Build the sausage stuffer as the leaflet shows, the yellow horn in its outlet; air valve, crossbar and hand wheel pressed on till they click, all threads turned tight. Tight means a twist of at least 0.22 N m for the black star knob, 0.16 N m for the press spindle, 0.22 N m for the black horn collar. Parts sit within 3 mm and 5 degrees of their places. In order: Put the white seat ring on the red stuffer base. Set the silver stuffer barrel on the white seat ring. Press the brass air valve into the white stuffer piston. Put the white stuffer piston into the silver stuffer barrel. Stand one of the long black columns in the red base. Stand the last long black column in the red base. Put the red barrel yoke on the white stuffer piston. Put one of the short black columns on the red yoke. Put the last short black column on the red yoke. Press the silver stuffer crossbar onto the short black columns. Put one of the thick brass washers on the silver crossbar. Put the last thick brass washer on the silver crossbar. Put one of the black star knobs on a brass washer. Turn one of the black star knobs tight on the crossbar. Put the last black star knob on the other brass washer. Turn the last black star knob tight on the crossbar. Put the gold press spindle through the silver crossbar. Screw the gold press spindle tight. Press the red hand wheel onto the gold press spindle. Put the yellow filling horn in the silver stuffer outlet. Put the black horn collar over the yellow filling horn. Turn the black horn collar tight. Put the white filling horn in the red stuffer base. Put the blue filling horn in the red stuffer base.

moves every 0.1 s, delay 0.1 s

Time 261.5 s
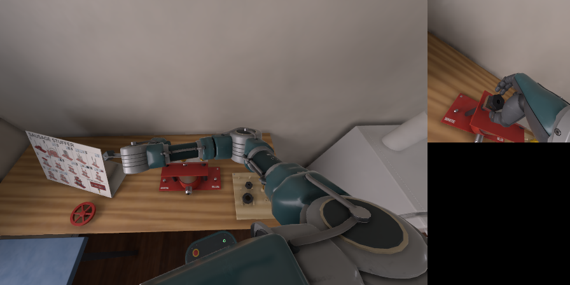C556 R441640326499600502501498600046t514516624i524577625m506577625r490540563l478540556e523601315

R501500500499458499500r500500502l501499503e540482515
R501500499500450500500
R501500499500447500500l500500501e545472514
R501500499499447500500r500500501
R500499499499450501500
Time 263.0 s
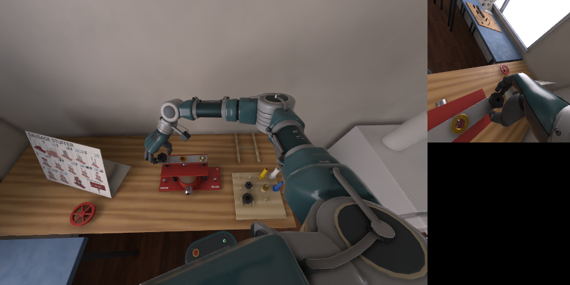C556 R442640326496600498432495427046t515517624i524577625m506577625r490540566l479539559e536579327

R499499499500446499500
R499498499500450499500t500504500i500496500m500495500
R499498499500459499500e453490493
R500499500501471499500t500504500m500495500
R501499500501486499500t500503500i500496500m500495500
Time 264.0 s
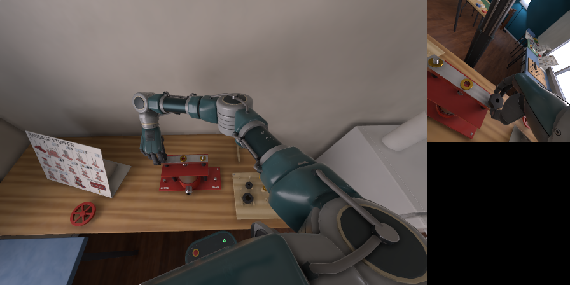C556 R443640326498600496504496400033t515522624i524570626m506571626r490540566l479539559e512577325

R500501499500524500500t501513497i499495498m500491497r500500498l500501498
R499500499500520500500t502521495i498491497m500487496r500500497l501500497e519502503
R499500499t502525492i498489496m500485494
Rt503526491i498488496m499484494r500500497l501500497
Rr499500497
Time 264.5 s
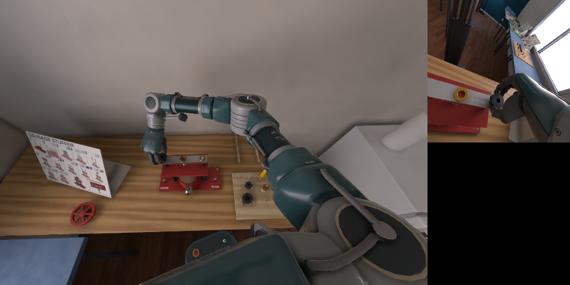C556 R443640326497600496474495403028t515526624i524568625m506570625r491540563l479539556e521579326

Rl500500498
R499499499500507500500t501525491r500500497l500500498
R499500498501520500500l500500498
R499501498501534500500
R498501499500546501500r500501497l500501498e544502502
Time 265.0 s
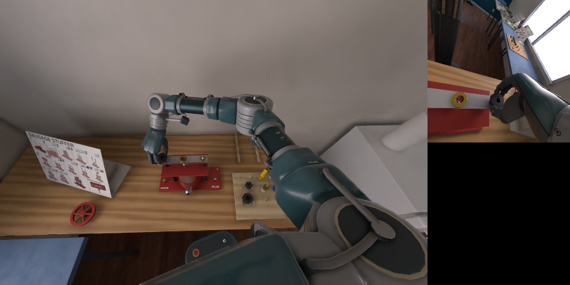C556 R443640326497600497455496411028t516526624i524568625m505569625r491540559l479539553e526580327

R498501499500549501500
R498501500501544500500
R497501501501540500500
R498501501501538501500t500525491i499488497r499501499l500501499
R498502501500536501500e515500498
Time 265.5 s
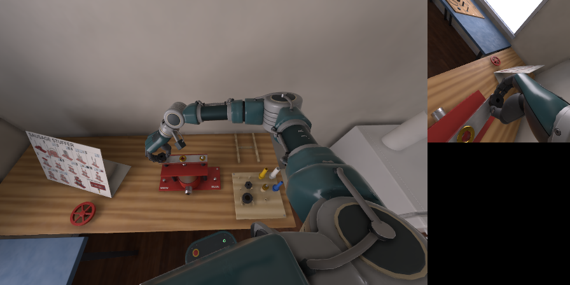C556 R442640326496600499404496471028t517526624i524568624m506568625r490541557l479540552e544578328

R498502501500535500500
R498501501501534500500i498490497m500486495r500502499l500501500
R498501501501534500500
R498501501501534500500
R498501501501532500500
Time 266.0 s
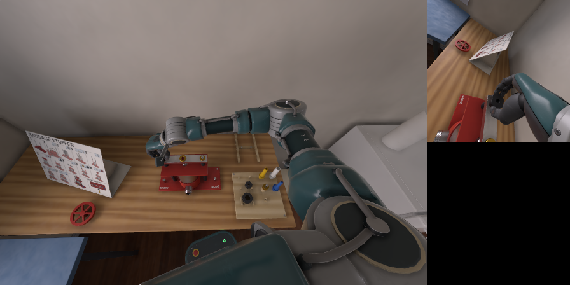C556 R441640326496600500406496534028t516525624i524567624m506568625r490543556l478542551e549582326

R498501501501529500500
R498501501502529500500
R498501501502529499500
R498500501501529499500
R499500501501528499500t502528491i499492498
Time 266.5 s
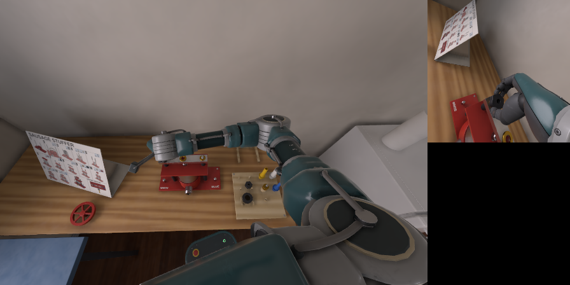C556 R441640326497600501442497581028t513524624i524566624m506568625r490543556l478542551e539595321

R499500501501528499500e475511493
R499500501501529499500
R499500500501529499500
R500500500501525499500
R500500500501515499500t507528491i499493498
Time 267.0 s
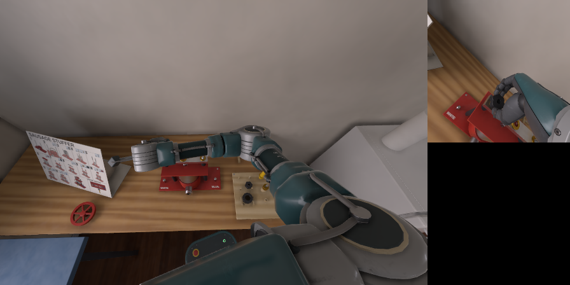C556 R441640326498600502484498599027t510525623i524565624m506569625r490543556l478542551e529600317

hold
hold
Rt506519495i499496499m500490496
Rt500505499i500499499m500498499
Rt499499500i500501500m500501500
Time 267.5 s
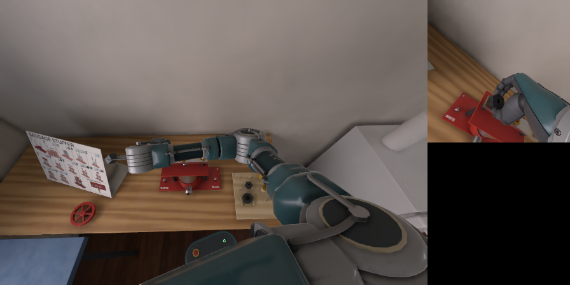C556 R441640326499600502492498600028t511524623i524566624m507569625r490543556l478542551e525602315

R500500500500498499500t499499500i500501500m500501500
R500500500500487500500t499499500i500502500m500502500e513492507
R501500499500474500500t499499499i500503500m500503500
R502501499500461499500t501494500i500508501m500507500r500499502l500499501
R502501499500451499500t503494500i500508501r500496504l501497503e543477514
R502500499500447500500t504495501i499507501r500499505l500499504
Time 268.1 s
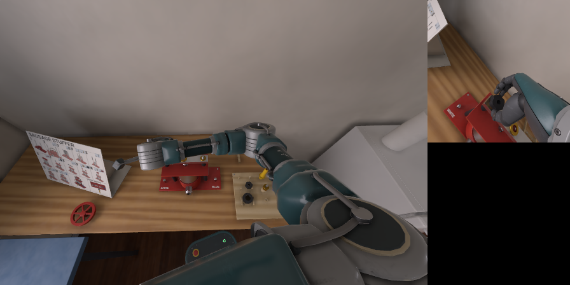C556 R441640326498600502450497586040t510518623i524572625m507575625r490543556l478542551e540595321

R501500499499447500500t504499501r500499503l501498504
R500500498499452500500r500500506l501499506e522465513
R499499499499458501500i500501500e510461514
R500499499499462501500r500499505
R501498500500465501500t500501500r500500502
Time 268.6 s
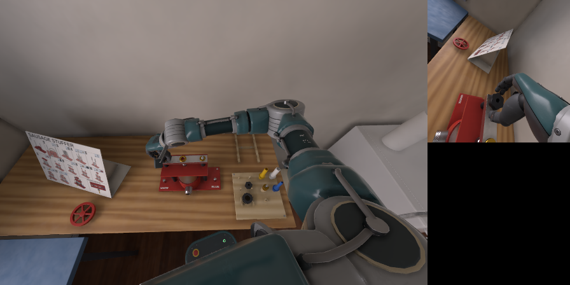C556 R442641325497600501403497523047t515516624i523577625m507577625r490540564l479539558e548580326

R500499500500466501500
R500499499500466500500
R499499498499463500500e483515498
R499499497499460500500e478526494
R500500497499461500500t500505500i500495500m500495500
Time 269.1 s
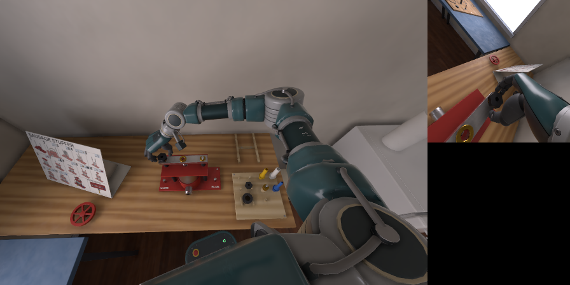C556 R442640326496600499409496459046t515516625i524577625m507577625r490540566l479539559e544576328

R500499498500464500500
R499499498500472500500t500505500i500495500m500495500
R499499498500486500500t500505500i500495500m500495500
Rt500504500i500495500m500495500
R501500499t500501500i500495500m500495500
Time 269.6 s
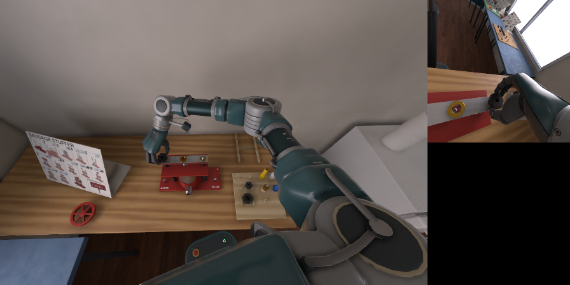C556 R442640326495600496444494417035t515521625i524571625m507571625r490540566l479539559e532581326

Rt500501500i500499500m499500500
Rt501511497i499495498m500495498r500500499l500500499
Rt502523494i499490497m499490496r500500497l500500498
Rt503531490i498485496m500486495l501500497
Rt503528490r500500497
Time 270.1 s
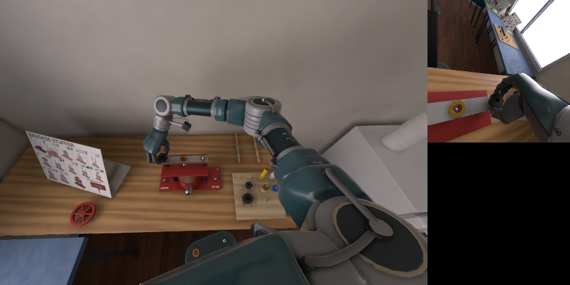C556 R442640326496600496444495417029t515525624i524569625m506569625r490540564l479539558e532581327

R499500499501506500500t503528490i498485496m500485494r500500497l501501497
R499500499501517500500
R499500498500526500500r500500497l500500498
R499500499500530500500m499484494r500500497l500500498e524496501
R499501499500530500500
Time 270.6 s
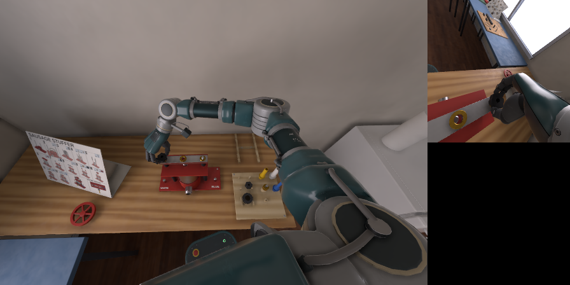C556 R442640326495600498420495441028t512525624i525568625m507569625r490540560l479539554e540581327

R498501500501530500500t507528490r500501497l500501498
R498500500501527500500
R498500501500519501500
R498500501500513500500t509529490m498484494r499501499l500501499
R498500501501511500500
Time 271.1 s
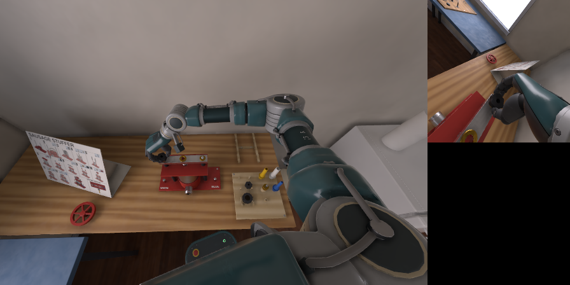C556 R442640326495600498403494475028t511525624i525567625m507569625r490541557l479540552e546579327

R498500501501510500500t510530490r499501499
R499500501500511500500
R499500502500511500500
R498500502501511500500t512530490r500501499l500501499
R498500501501511500500e501499500
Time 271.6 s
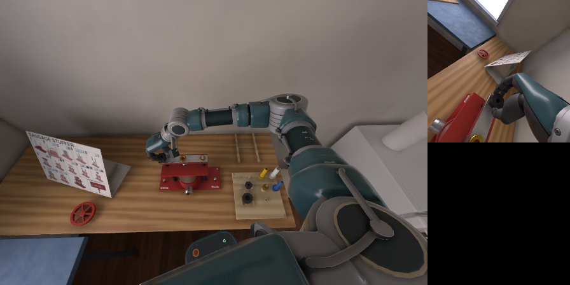C556 R442640326495600499400495495028t511525624i525566625m507569625r490542556l478541551e549579327

R500500499500497500500e500499500
hold
R499500499
Rt512530489i497487496
hold
R499500499500504500500
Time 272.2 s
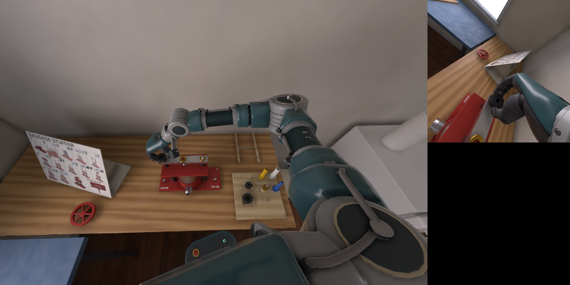C556 R442640325495600499401495492028t513525624i525567625m506569625r490543555l478542550e549579326

R499500499500511500500
R499500499500514500500
R499500499500509500500t514531489
R499500499500504500500
hold
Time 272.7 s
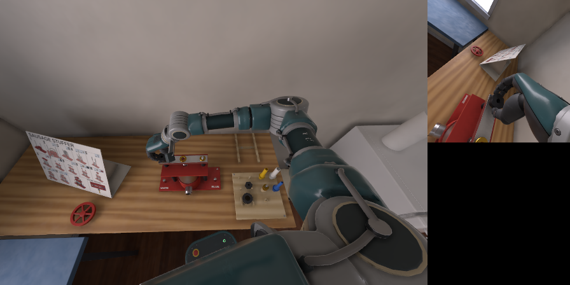C556 R442640325495600499400495504028t511525624i525566625m506569625r490543555l478542550e550580326

hold
Rt510518496i498493498m499491497
Rt501502500i500499500m500499500
Rt500499500i500501500m500501500
R499500500t501499500i500502500m500501500
Rt501499500i500503500m500502500
Rt501498500i500503500m500502500
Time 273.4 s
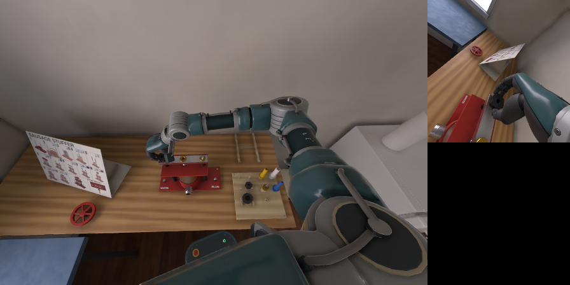C556 R442640325495600499400495505032t510522624i525568625m506571625r490543555l478542550e550580326

Rt502492500i499508500m500508500r500499502l500499501
Rt503492500m500506500r500498506l501498505
Rt503495500m500504500r500499505l500498504
Rt502500500r500499507l501498506
R500498498
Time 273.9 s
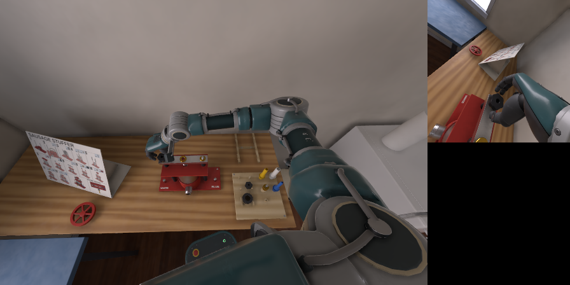C556 R442640325495600499400495506048t513515624i524577625m506578625r490541560l478540554e550580326

R500487498t501501500r500499505l501499504
R502475498t501499500i500502500m500502500r500500502
R513475495t501498500r500500502
R527483490500499499500
R544495485500498499500
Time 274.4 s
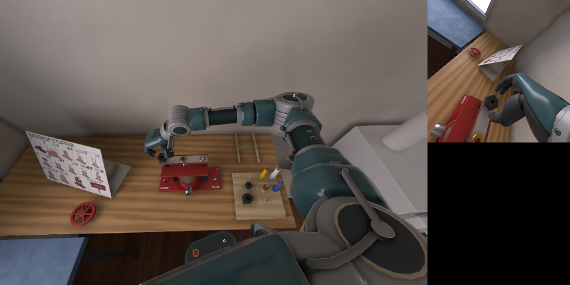C556 R445632324495600499400495506049t515515624i524578625m506579625r490540566l479539559e553576326

R555506482500498499500e552492484
R560515480500498499500
R559518481500498499500
R558522483500498498500
R557526485499497498500
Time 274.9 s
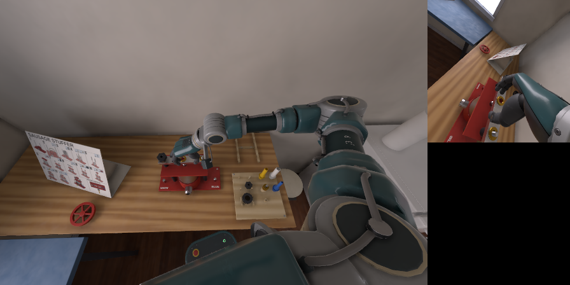C556 R473635316496600500400496503050t515514624i524579625m506579625r490540566l479539559e579573316

R556530489499497498500
R554535494500497498500
R550540500
R546544505500498499500
R545545507500498499500
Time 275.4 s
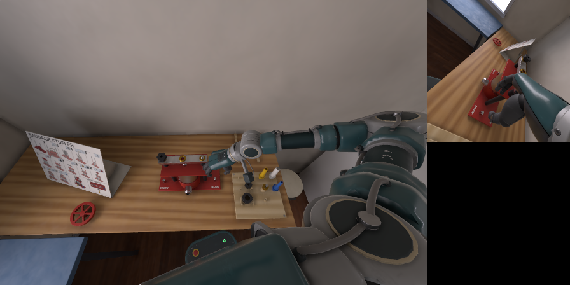C556 R505655313498600500400498498050t515514624i524579625m506579625r490540566l479539559e600569298

R546544506500498499500
R548543504
R548541502
R544539501
R538536501
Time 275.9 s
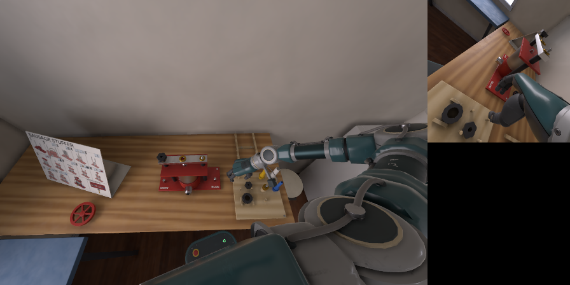C556 R528677316499600500400499497050t515514624i524579625m506579625r490540566l479539559e603572292

R528530501
R519524500501499500500
R509519499
R501516499e494511502
R499509499
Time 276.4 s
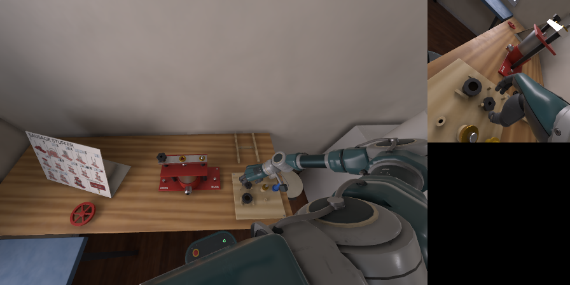C556 R542694317499600500400499496050t515514624i524579625m506579625r490540566l479539559e602581289

hold
hold
hold
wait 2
R499499500
hold
